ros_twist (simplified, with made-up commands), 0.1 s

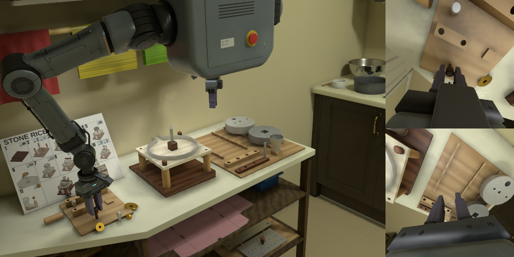R 385 -266 242, 0 1 -100, 67 -75 -1, 28. L 220 412 52, 0 0 -100, 27 -96 0, 24. Base. Camera -893 720 776, 77 -52 -37, -58 -81 -6

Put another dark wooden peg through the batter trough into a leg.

right_twist: {linear: {x: 0.000, y: 0.000, z: 0.000}, angular: {x: 0.00, y: 0.00, z: 0.00}}
right_gripper: {position: 0.028}
left_twist: {linear: {x: 0.000, y: 0.000, z: 0.000}, angular: {x: 0.00, y: 0.00, z: 0.00}}
left_gripper: {position: 0.001}
cmd_vel: {linear: {x: 0.000, y: 0.000}, angular: {z: 0.00}}
